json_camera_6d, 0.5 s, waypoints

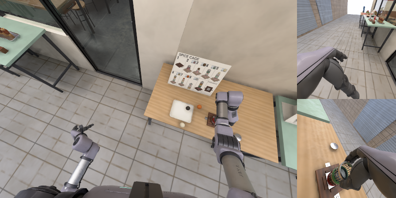R 577 145 773, 1 36 93, 34 88 -34, 50, tips 10 13 124, 23 77 125, 5 79 125, -12 43 56, -28 40 51. L -465 199 742, -1 -24 97, 98 -17 -3, 96, tips 15 12 123, 26 -105 124, 5 -106 125, -16 -106 122, -40 -102 103. Base. Camera 903, 0 -36 -93
{"right": {"position": [0.577, 0.145, 0.773], "rotation": [0.940, -0.321, 0.114, 0.340, 0.878, -0.337], "gripper": 0.050, "thumb": [0.010, 0.013, 0.124], "index": [0.023, 0.077, 0.125], "middle": [0.005, 0.079, 0.125], "ring": [-0.012, 0.043, 0.056], "little": [-0.028, 0.040, 0.051]}, "left": {"position": [-0.465, 0.199, 0.742], "rotation": [-0.178, -0.955, -0.239, 0.984, -0.175, -0.035], "gripper": 0.096, "thumb": [0.015, 0.012, 0.123], "index": [0.026, -0.105, 0.124], "middle": [0.005, -0.106, 0.125], "ring": [-0.016, -0.106, 0.122], "little": [-0.040, -0.102, 0.103]}, "base": [0.000, 0.000, 0.000]}

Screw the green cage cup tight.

{"right": {"position": [0.573, 0.146, 0.773], "rotation": [0.946, -0.303, 0.116, 0.324, 0.883, -0.340], "gripper": 0.052, "thumb": [0.010, 0.012, 0.124], "index": [0.023, 0.078, 0.125], "middle": [0.005, 0.080, 0.125], "ring": [-0.012, 0.043, 0.056], "little": [-0.028, 0.040, 0.051]}, "left": {"position": [-0.466, 0.199, 0.742], "rotation": [-0.177, -0.955, -0.238, 0.984, -0.174, -0.034], "gripper": 0.096, "thumb": [0.015, 0.012, 0.123], "index": [0.026, -0.105, 0.124], "middle": [0.005, -0.106, 0.125], "ring": [-0.016, -0.106, 0.122], "little": [-0.040, -0.102, 0.103]}, "base": [0.000, 0.000, 0.000]}
